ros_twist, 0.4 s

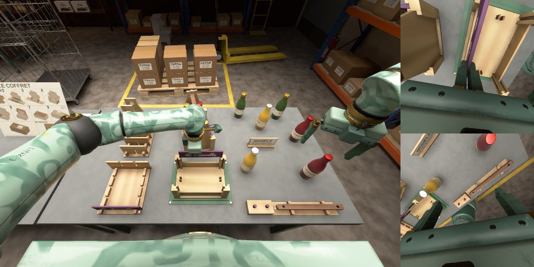R 360 -377 309, -1 0 -100, -48 -88 0, 110. L 438 16 144, 0 -3 -100, -100 0 0, 5. Base. Head 0 52. Camera 107 0 693, 62 0 -78, 0 -100 0

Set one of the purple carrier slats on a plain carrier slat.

right_twist: {linear: {x: 0.000, y: 0.000, z: 0.000}, angular: {x: 0.00, y: 0.00, z: 0.00}}
right_gripper: {position: 0.110}
left_twist: {linear: {x: -0.001, y: 0.003, z: -0.012}, angular: {x: 0.02, y: 0.00, z: 0.00}}
left_gripper: {position: 0.000}
cmd_vel: {linear: {x: 0.000, y: 0.000}, angular: {z: 0.000}}
head: {pan: 0.00, tilt: 0.00}
